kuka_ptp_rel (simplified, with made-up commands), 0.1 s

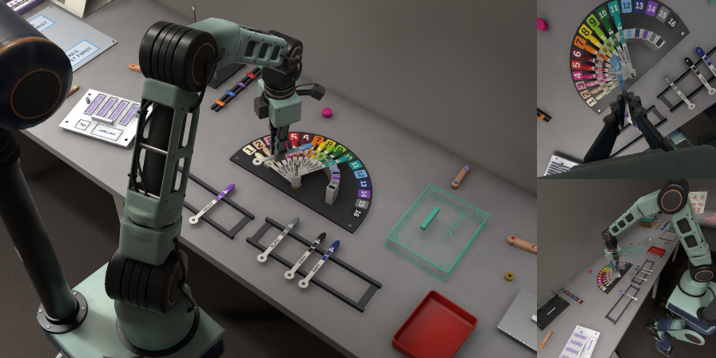R joints -26 27 -12 102 7 52 34, 495 141 121, 0 0 -100, -39 -92 0, 9. Torso joints 310. Base. Camera -277 -563 1238, 47 45 -76, 69 -72 0

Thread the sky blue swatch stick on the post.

PTP_REL {A1 2.04, A2 1.91, A3 -0.50, A4 -2.86, A5 1.00, A6 1.32, A7 -0.29}
GRIP(0.0)
